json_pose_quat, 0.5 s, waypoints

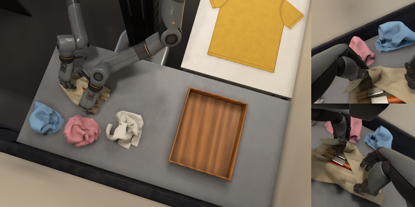R 458 -139 46, 1 17 -99, 97 -23 -3, 49, tips 17 14 124, 27 80 125, 6 80 125, -16 80 121. L 561 -56 48, 18 -30 -94, -98 -1 -18, 0, tips 16 -40 125, 24 -54 126, 6 -52 127, -13 -47 121. Base. Camera 670 349 1165, -19 -6 -98, -30 95 0
{"right": {"position": [0.458, -0.139, 0.046], "rotation": [0.065, -0.783, -0.616, -0.056], "gripper": 0.049, "thumb": [0.017, 0.014, 0.124], "index": [0.027, 0.080, 0.125], "middle": [0.006, 0.080, 0.125], "ring": [-0.016, 0.080, 0.121]}, "left": {"position": [0.561, -0.056, 0.048], "rotation": [0.044, 0.690, -0.701, 0.172], "gripper": 0.000, "thumb": [0.016, -0.040, 0.125], "index": [0.024, -0.054, 0.126], "middle": [0.006, -0.052, 0.127], "ring": [-0.013, -0.047, 0.121]}, "base": [0.000, 0.000, 0.000]}

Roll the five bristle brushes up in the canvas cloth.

{"right": {"position": [0.458, -0.139, 0.036], "rotation": [0.065, -0.782, -0.617, -0.055], "gripper": 0.050, "thumb": [0.017, 0.013, 0.124], "middle": [0.006, 0.080, 0.124]}, "left": {"thumb": [0.019, -0.061, 0.117], "index": [0.023, -0.042, 0.121], "middle": [0.006, -0.043, 0.122], "ring": [-0.013, -0.048, 0.121]}}
